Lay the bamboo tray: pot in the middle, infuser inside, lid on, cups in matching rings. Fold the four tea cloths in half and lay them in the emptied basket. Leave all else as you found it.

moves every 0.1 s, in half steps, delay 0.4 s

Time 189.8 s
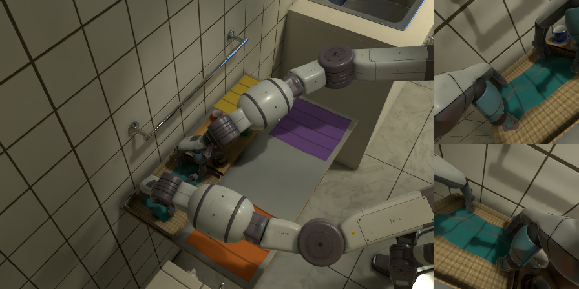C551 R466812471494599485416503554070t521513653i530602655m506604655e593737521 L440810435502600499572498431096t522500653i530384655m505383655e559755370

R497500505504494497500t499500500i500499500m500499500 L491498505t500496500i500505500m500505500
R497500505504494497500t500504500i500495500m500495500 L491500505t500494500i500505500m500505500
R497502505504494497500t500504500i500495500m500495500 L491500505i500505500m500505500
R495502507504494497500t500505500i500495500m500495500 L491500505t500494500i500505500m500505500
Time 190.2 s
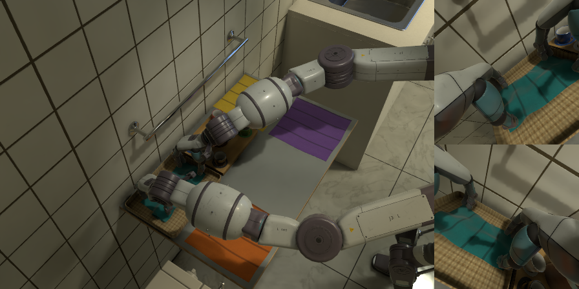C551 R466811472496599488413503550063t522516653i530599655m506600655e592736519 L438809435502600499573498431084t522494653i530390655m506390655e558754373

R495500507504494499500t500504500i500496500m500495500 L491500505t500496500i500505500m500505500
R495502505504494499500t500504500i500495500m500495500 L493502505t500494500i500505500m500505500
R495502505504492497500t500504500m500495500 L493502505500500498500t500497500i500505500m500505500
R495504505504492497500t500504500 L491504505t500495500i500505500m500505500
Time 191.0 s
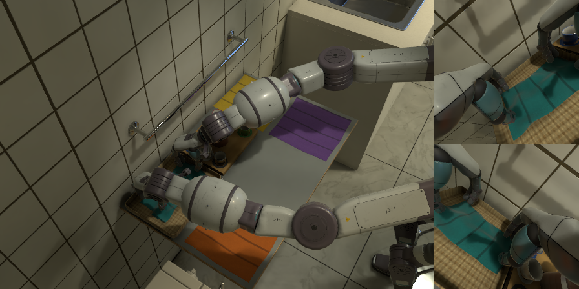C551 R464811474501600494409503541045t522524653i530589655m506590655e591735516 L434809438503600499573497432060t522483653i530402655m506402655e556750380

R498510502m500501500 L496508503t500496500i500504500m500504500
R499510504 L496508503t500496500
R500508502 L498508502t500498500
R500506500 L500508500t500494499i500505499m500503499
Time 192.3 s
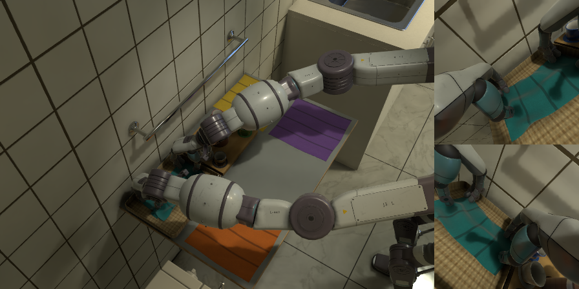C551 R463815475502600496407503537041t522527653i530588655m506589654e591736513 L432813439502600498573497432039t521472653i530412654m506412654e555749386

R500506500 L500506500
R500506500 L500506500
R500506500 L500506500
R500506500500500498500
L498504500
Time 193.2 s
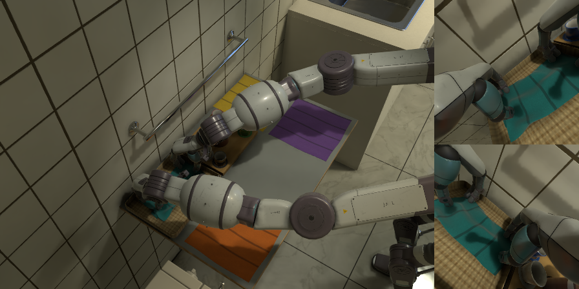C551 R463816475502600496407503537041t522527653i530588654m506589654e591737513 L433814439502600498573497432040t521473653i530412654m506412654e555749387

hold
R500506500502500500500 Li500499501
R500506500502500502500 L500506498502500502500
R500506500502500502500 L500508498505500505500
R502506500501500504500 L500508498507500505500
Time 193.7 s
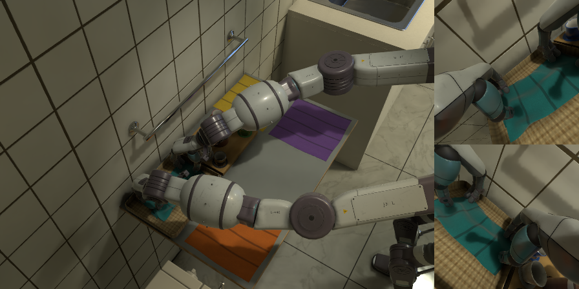C551 R463816475502600496407503537041t522527653i530588654m506589654e591737513 L433814439502600498573497432040t521473653i530412654m506412654e555749387

L500508498505500505500t500500501
R498508502
R498508500500500500500i501501500
L500510498502500500500t500499500i500500499
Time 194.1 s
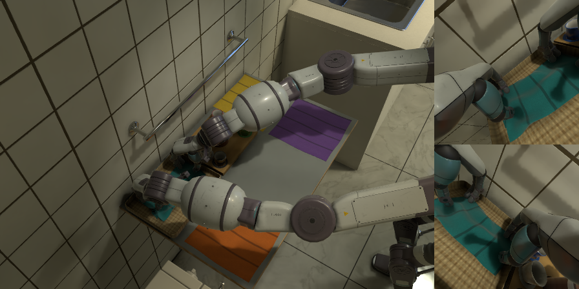C551 R463816475500600498407501537041t522527653i530588654m506589654e591737513 L433814439500600500573500432040t521473653i530412655m506412654e556751384

hold
Rt499499500
L498510500
Ri499500501
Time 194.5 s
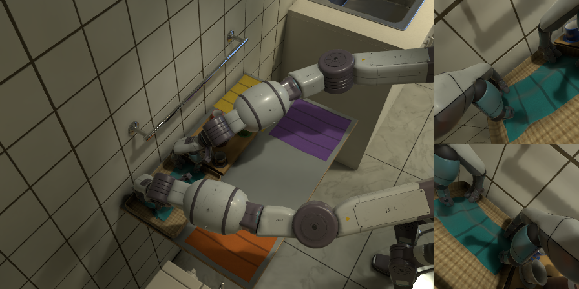C551 R463816475499600498407500537040t522528653i530588655m506589654e591737515 L433814439498600501573502432041t521473654i530411655m506412654e557753382

hold
Lt501501499
R498508502
L498510500500500500500
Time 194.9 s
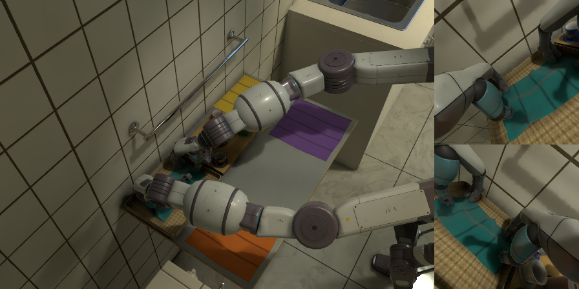C551 R463816475499600498407500537040t521528653i531589654m506589654e591737515 L433814438498600502573502432040t521472654i530412654m506412654e557753382

Rt500499500i500500499
R498508502500500502500t500501500i500498499m500498500 L498508500500500498500t500499501i500502500m500502500
Rt500503500i500495499m500499500 Li500501500m500501500
Rt501507499i500493499m500499500 Lt500495500i500503500m500502500
Rt501508499i500494499m500499500 Lt501492499i500505500m500503500
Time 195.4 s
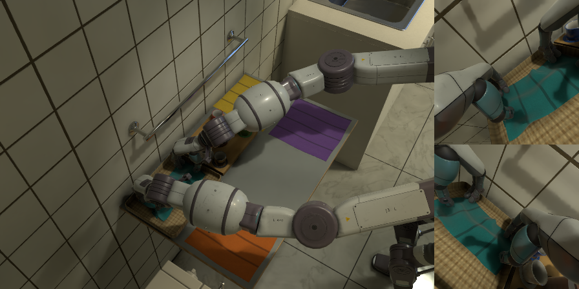C551 R463816475498600498407499537040t521528653i530588655m506589654e591737515 L433814438498600502573502432040t521472652i530411654m506412654e557753382

Rt501508499i500496500 Li500505499m500503499
Ri500497500m500498500 L498510500t501493499i500504499m500503499
Rt500504500i500497500m500498500 Lt500495499i500503499m500503499
R498508502t500504500i500497500m500497500 Lm500502500
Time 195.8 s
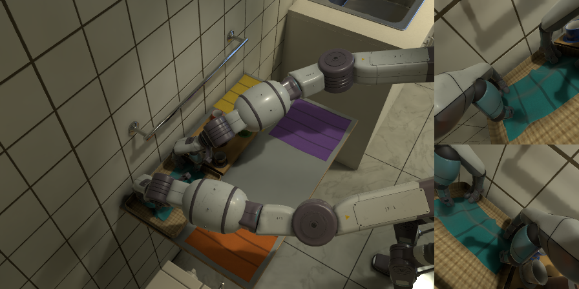C551 R463816475498600498407499537034t521530653i530583654m506588654e591737515 L433814439499600501573501432037t521471653i530414654m506413654e556752383

Ri500497500m500497500 Lm500502500
Rt500504499i500497499 Lt501497500i500501500
Rt500504499i500497499m500497499 Lm500501500
Rt500504499 Li500501500m500501500
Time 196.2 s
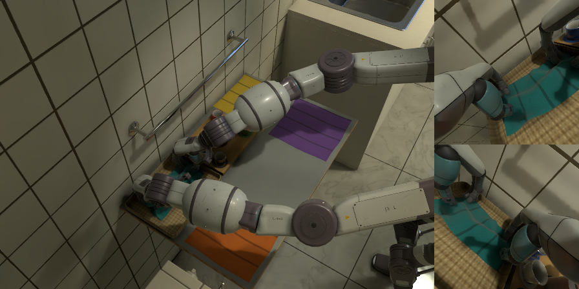C551 R463816475498600498407499537025t522536652i530579654m506585654e591737515 L433814439499600501573501432025t521464652i530419653m506417653e556752383

R498508500i500498500m500498500 Lt501497500i500502500m500502500
L498510500
Li500502500m500502500
Rt500502500m500499500 Lt500497500
Ri500498500 Li500502500
R498510502m500498500 L498508500m500502500
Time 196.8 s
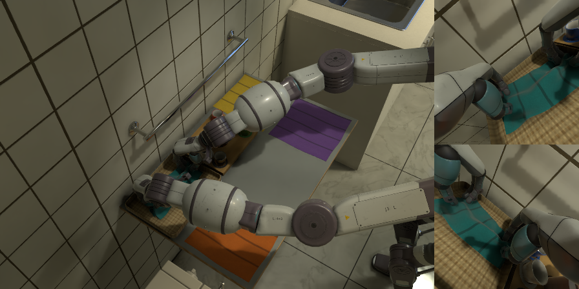C551 R463816475498600498407498537017t522541651i530575653m506581653e591737515 L433814439499600501573501432020t522461652i530421653m506420653e556752383

Rt501502500 Lt501498499
R498508502i500498500 Lt501497499i500502500m500502500
Rt500503500m500499500
Rm500499500
Ri500498499m500498500 Lm500501500
Rt500503500i500497499
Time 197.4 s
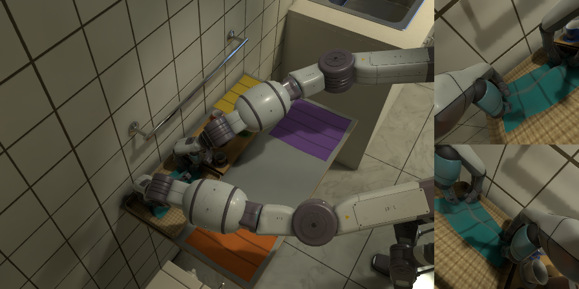C551 R463816475497600498407498537014t522542651i530573654m506579654e591737516 L433814439499600501573501432014t522458651i530424653m506423653e556752383

Rm500498500
hold
Rt500502500i500498500m500498500 Li500501500
hold
Rt500502499i500498500
Rt500503500i500498500m500499500 Lt500499500m500501500
Rt500501500i500499500 Lt500500501i500499500m500500501
Rt500496501i500504501m500501501 Lt500504502i500496501m500497501
Rt500491501i500509501m500504501 Lt500508502i500494501m500495501
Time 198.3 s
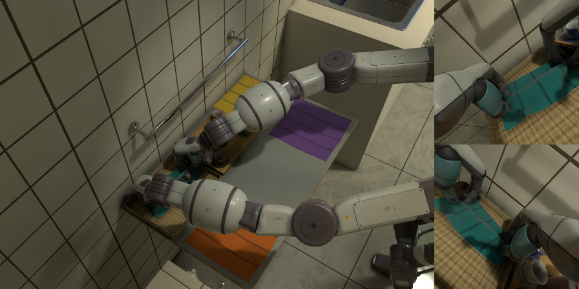C551 R463816475498600498407498537006t522546652i530570653m506576654e591737516 L433814439499600502573502432011t522456651i530426653m506424653e556752383

Rt500493502i500506501m500501501 Lt500509501i500494501m500495500
R500508500t500491502i500507501m500503501 L501510496t500510502
R502508498t500492502 L505510493t500509502
R504510497t500488501i501507500m500505500 L506510489t500509502
R503510495t499489501 L506510489
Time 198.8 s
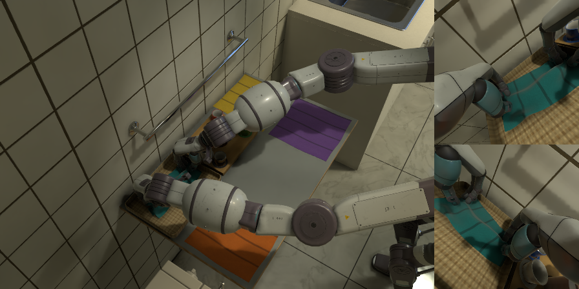C551 R463816475497600498407498537011t522544652i530574654m506577654e591737516 L433814439499600502573502432016t521458652i530422654m506421654e556752383

R503510495t500489501i500505500m500505500 L507512491500500500500t501507501
R503510495t500490501i500501500 L507512491
R504510497t500487501i500502500m500504500 L509510491t501506501
R505510495502500500500t500489501i500499500m500501500 L508510489
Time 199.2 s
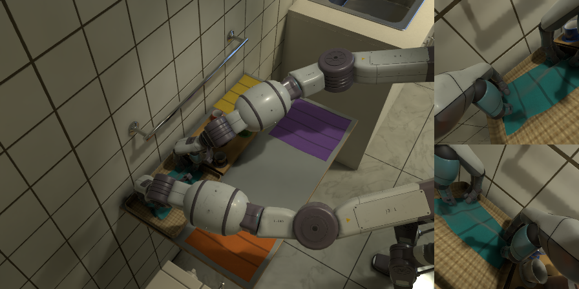C551 R464816475497600498407498537021t522538653i530581655m506580654e591737516 L434814438499600501573502432024t521464653i530419654m506419654e557753381

R505510495t500487501i500503500m500504500 L507510491
R503510495t501491501i500502500m500502500 L507510491
R504510497t501489501i500506500m500504500 L507510491
R506512497t501492501i500503500m500501500 L506510489
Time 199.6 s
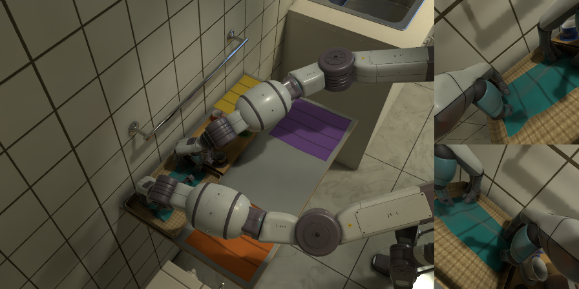C551 R465816474498600498407498537033t521531653i530584655m506584654e592737517 L435814436499600501573502432027t521466653i530419654m506419654e558755377

R506512497t501490500i500505500m500504500 L507510491t500504501
R504512497t501494500i500502500m500502500 L507510491
R503512495t501491500i500505500m500505500 L507510491
R505512495t501493500 L506510489t500503501
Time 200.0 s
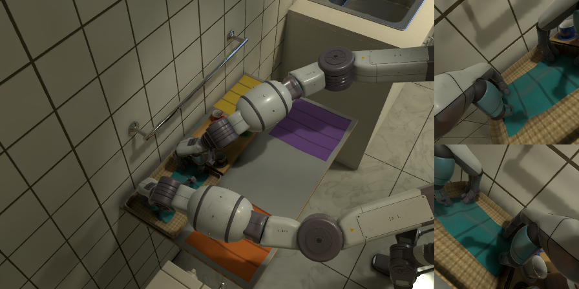C551 R466816473498600499407498537044t521523653i530587655m506588654e592737517 L437814435499600501573502432027t522466653i530419654m506419654e559756374

Rt501494500i500505500 L505510491
hold
Rt500499500i499500500m500499500
Rt500506500i500496500m500498500
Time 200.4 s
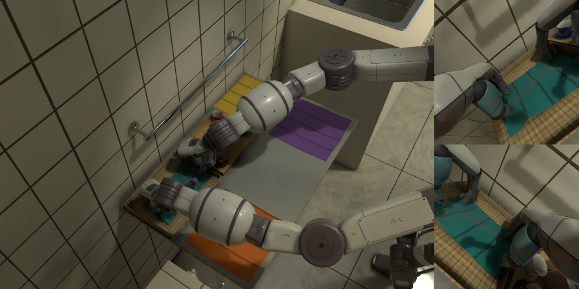C551 R467816473498600499407499537051t521520653i530591654m506592655e592737518 L439814434499600501573502432027t521466653i530419654m506419654e560757371

Rt500510499i500493499m500497499
Lt500504501
Rt500509500m500498500
Ri500497500m500498500
Ri500498500
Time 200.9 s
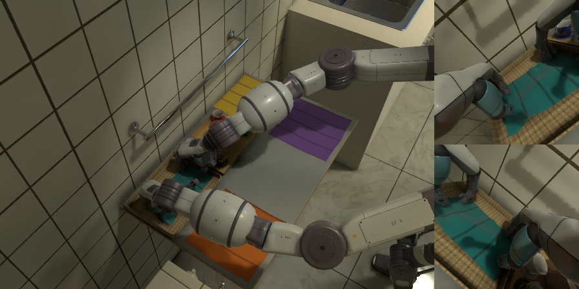C551 R467816472498600499407499537053t522519653i530593654m506592654e592737519 L439814433499600501573502432026t522465653i530419654m506419654e561758370

Rm500498500
Rt500504500i500498500m500497500 Lt499503501
R498510502m500498500 Lt499504501i500499500m500499500
R498506502t500501500i500501501m500501500 L498508498
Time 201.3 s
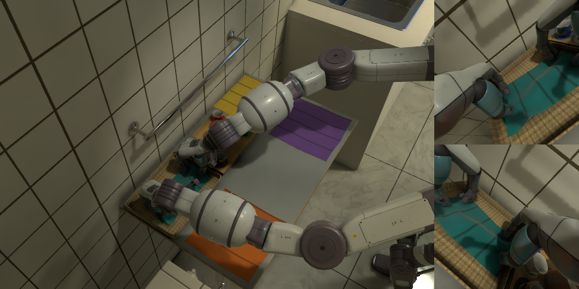C551 R467816472498600499407499537041t521527653i530587654m506589654e592737519 L439814433499600501573502432026t522466653i530419654m506419654e561758370

R497502505t500496500i500506501m500505500 L498504498t500505500i500498500m500498500
R497496505t500493501i500509501m500507501 L498502498t500507500i500497500m500497500
R498492502t500498500i500503500m500502500 L498498500i500498500
R498488500t500499500i500501500m500501500 L498492502
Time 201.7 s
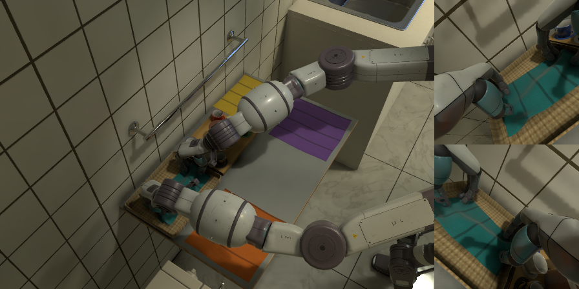C551 R467816472498600499407499537036t521529653i530585654m506586654e592737519 L439814433499600501573502432027t521466654i530419654m506419654e561758370

R498488500t500503500i500498500m500498500 L497490505
R498490502m500501500 L495492505t500499500
R497494505t500505500i500497500m500499500 L493494507t500497499
R497496505500498500500t500501500i500499500m500499500 L491496509498500498500t500496499
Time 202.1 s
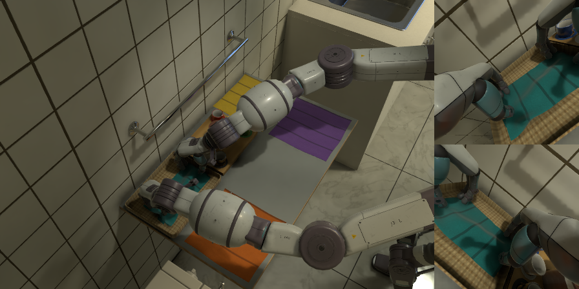C551 R467815473498600499407498537046t521525653i530591655m506592654e592736520 L439813433499600501573501432035t521471654i530416654m506416654e561758370

R496498503t500503500i500496500m500495500 L491498509
R497502505500498498500t500503500i500495500 L491500509
R497504505500498498500m500495500 L491500509
R497506505500498500500i500499500m500499500 L491504509
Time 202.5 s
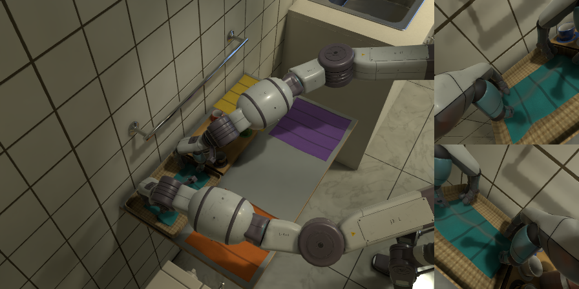C551 R466812473498600499407498537041t521528653i530589655m506591654e592735520 L437811434499600501573502432034t521470653i530416654m506415654e560756371

R496508503t500505499i500497499m500499500 L493508507
R496512503t500499500i500499500 L497510507
R498512500t500502500i500497500m500499500 L498508502
R500510500t500498500i500501500m500499500 L500508500
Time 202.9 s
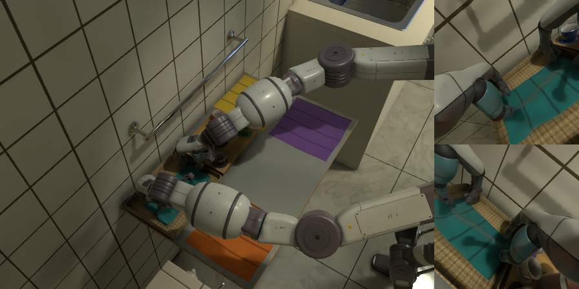C551 R466813474499600499406499535034t522531653i530584655m506586654e592735520 L436811436500600501573501432033t521469653i530416654m506415654e558754376

R500506500i500501500m500499500
Rt500499500 Lt500500501
hold
hold
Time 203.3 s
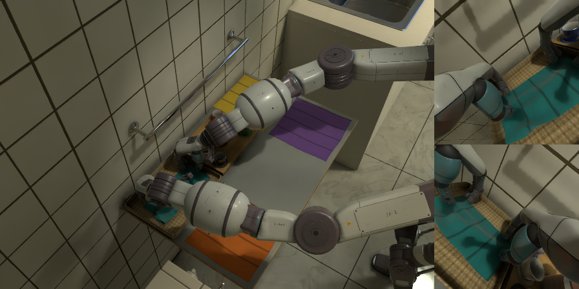C551 R465815474498600499406499535031t522533653i530582654m506585654e592736519 L435813437500600500573500432032t521468653i530416654m506415654e558754378

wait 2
R500504500 L500504500
R500506500 L500508500
R500508500 L500508500
R500508500 L498508500
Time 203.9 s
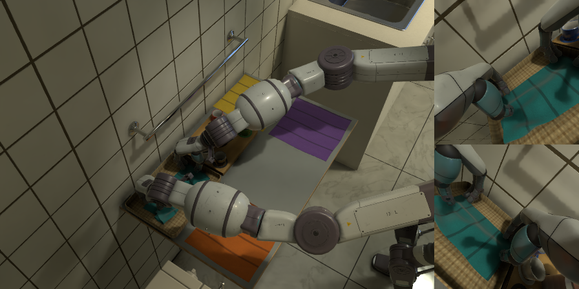C551 R465815474498600499406499535032t521532653i530584654m506585654e592736518 L435813437500600500573500432032t521468654i530416654m506415654e558754378

R500510500 L500508500t500500499
L500510500
Ri500501500 L498510498
hold
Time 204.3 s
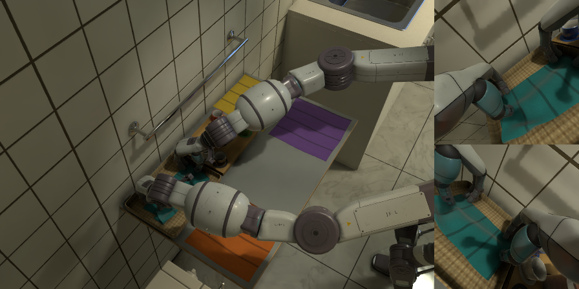C551 R465816474498600499406499535032t521532653i530584654m506585654e592737518 L435814437500600500573500432032t521468654i530416654m506415654e558754379

L498510498t500501500i500499500
R498512500 Lt501497500i500501500m500501500
R498510500t500499501 L498512498t501493499i500503499
Lt501492499i500504499m500502499
R498510500500498500500i500500501 Lt501494499m500502500
Lt500497500
R498510500500500500500t499498500 Lt500499500
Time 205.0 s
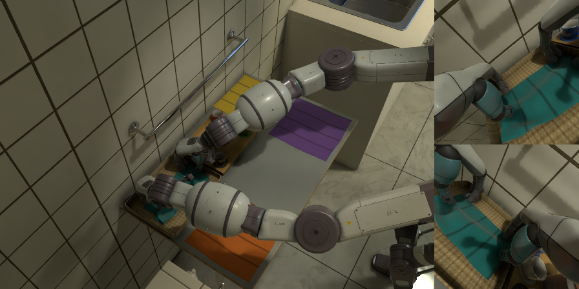C551 R465816474498600499406499535032t522532653i530584654m506585654e592737518 L435814437500600501573501432032t521468653i530416654m506416654e558755379

Lt500501500i500500501
L498504500i500499501
hold
L498502498
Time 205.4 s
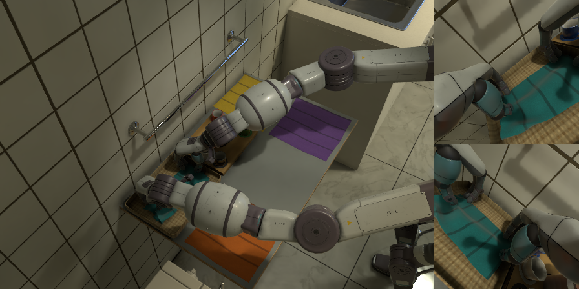C551 R465816474498600498406499534031t522532653i530584655m506585654e592737518 L435814437500600500573501432025t522464652i530419653m506417654e558754380

L500498498t500501500
Ri500502499 L500492498t500501501i500499500
L500488498t500502501i500498500m500499500
L502488498t500504500i500496500m500496500
L503494495498500498500t500505500i500495500m500495500
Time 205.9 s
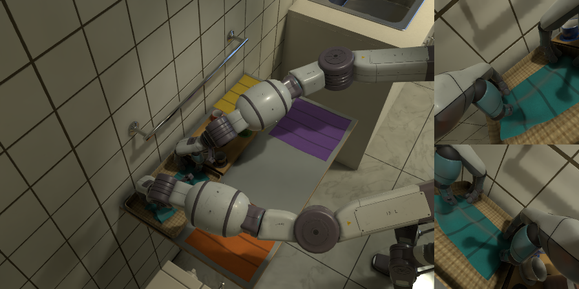C551 R465816474498600498406499535032t521532653i530583655m506585654e592737518 L435814437500600500573501432026t522465652i530419654m506418654e558755379

L507498491t500505500i500495500m500495500
R500510500t500501500i500501500 L507502491
Rt501505499i500499500m500499500 L505508491
Rt501507499i500497500m500498500 L501512496
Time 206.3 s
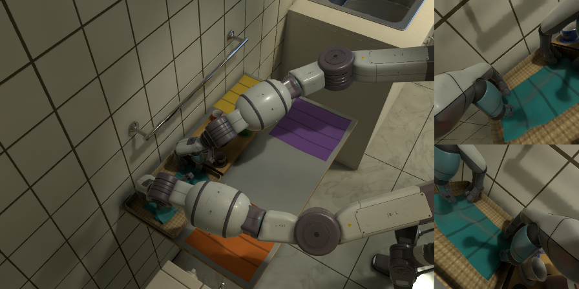C551 R465816474498600498406499535032t521532653i530585654m506585654e592737518 L435812437500600500573501432030t521467653i530417654m506417654e558754377

L500512500
L500510502
Rt500502500m500499500 L498508500
Rt499500500
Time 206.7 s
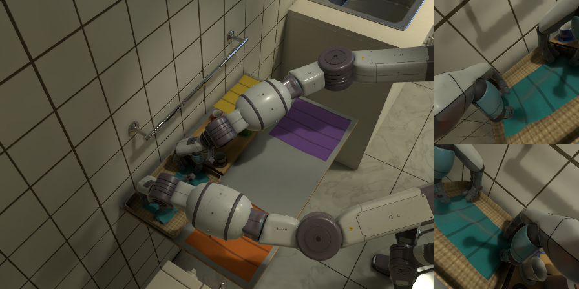C551 R465816474499600498406499535032t521533653i530585654m506584654e592737518 L437812435500600499573499432039t521472653i530412654m506412654e559755375

Rt500499500i500501500
hold
Rt500498500
hold
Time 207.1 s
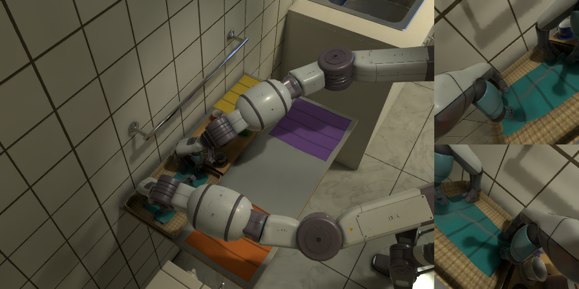C551 R465816474498600498406499534024t522538652i530582654m506583654e592737518 L437814435500600499573499432039t521472653i530412654m506412654e559756375

Rt499498501i500501501
hold
Ri500502501 L498504500
hold
Ri500501500
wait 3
L498506500
R500510500500500498500 L498508500
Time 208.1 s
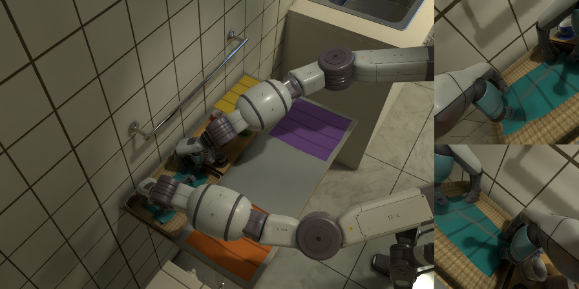C551 R465816474498600498406499535024t522537653i530582654m506582654e592737518 L437814435500600499573499432040t521472653i530412654m506412654e559756375

L500510500
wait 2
L498512500
Lt500500501
Li500501501
hold
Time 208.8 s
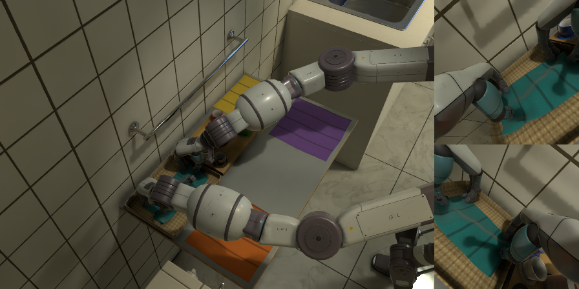C551 R465816474499600498406500535025t522537653i530583654m506582654e592737518 L437814435500600499573499432040t521472653i530412654m506412654e559756375

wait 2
Lt501499500m500501501
L498514498500500498500i500500499m500501500
Rt500497500 L498512498497500496500t501498500m500501500
Rt500496501m500501501
hold
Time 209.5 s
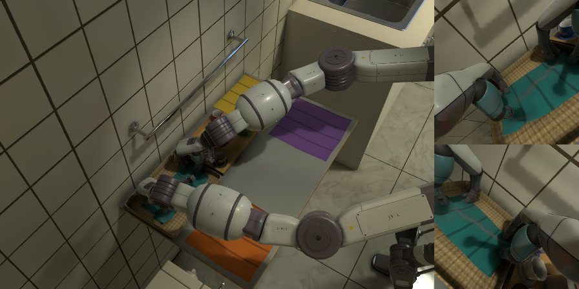C551 R465816474499600498406500535025t522537653i530583654m506582654e592737518 L437814435500600499573499432039t521472654i530413655m506412654e559756376

R500512500t499496501i500500501 Lt500499499i501500500
Rt499496501 L498512500
Rt499495501
R498512500i500501500
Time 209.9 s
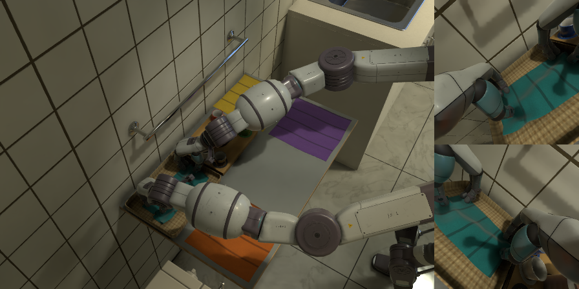C551 R465816474499600498406500535026t522536653i530583654m506582654e592737518 L437814435502600498573497432038t522471654i530413654m506413654e558755377

Rt500495500 L500512500i500500501
hold
L500512500498502498500m500499501
Rm499502500
Rt500497501m499501500 Li499501500m500501500
R500510500t500499500i500501500
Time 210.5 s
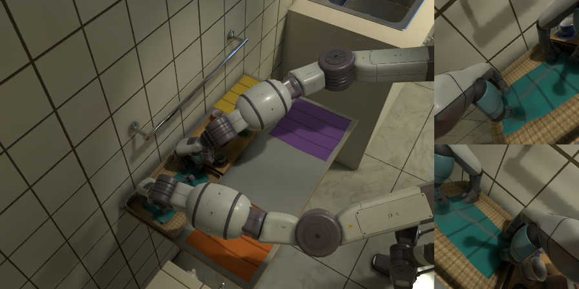C551 R465816474499600498406500535028t521533653i530582654m506582655e592737518 L437814435502600498573498432037t522471653i530413654m506413654e558755377

Rt500503500i500498500m500498500 Lt500496499i500503499m500502499
Rt500507499i500496499m501497499 L500514498t500493499i500505499m500503499
Rt500508499i500495499 Lt500493499i500505499
R500512500i500496499m500497499
Rt501505499i500497500m500498500 L502512498t500496500i500503500m500502500
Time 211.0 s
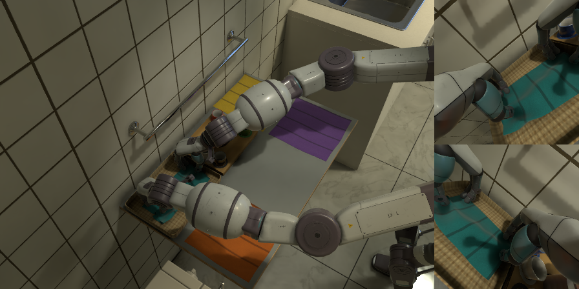C551 R465816474499600498406500535030t522532653i530582654m505583654e592737518 L437814435502600498573498432037t522471653i530414655m506414654e558755377

hold
Rt501503499m500499500 L502514498t500497500i500503500
R500510500t500503499i500497499m500498500 Lt500497500i500503500m500502500
Rt500502500 L502514498i500503500m500502500
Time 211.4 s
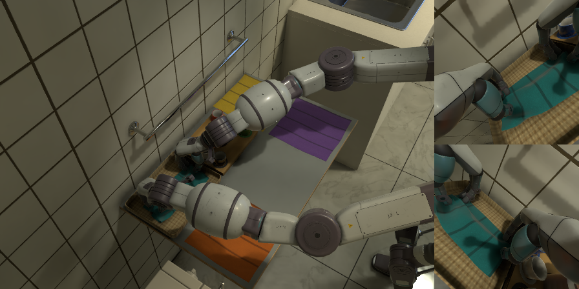C551 R465816474499600498406500535020t521538652i530578654m506579653e592737518 L437814435502600498573497432027t522464652i530419653m506416654e558755377

Lt500497499i500503500m500503500
R500510500t500501500i500498500 L502514498t501497499
Rt500501500m500499500 Lt501497499i500502500m500502500
R500512500t500501500 L501512496
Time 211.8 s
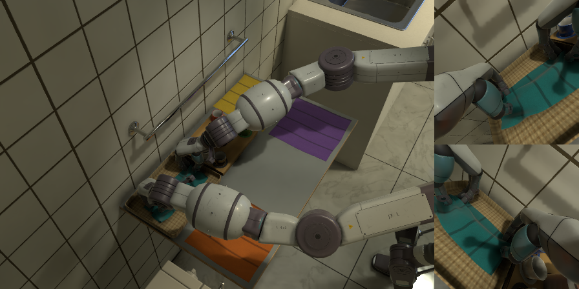C551 R465816474499600498406499535015t522541651i530576653m506577653e592737518 L437814434502600498573497432021t522462652i530422653m506418654e558755377

Rt500501500i500498500 Lt500498500i500501500m500501500
R500510500 L501514496i500501500m500501500
Rt500501500i500498500m500499500 Lm500501500
R500512500 Lt500498500i500502500m500501500
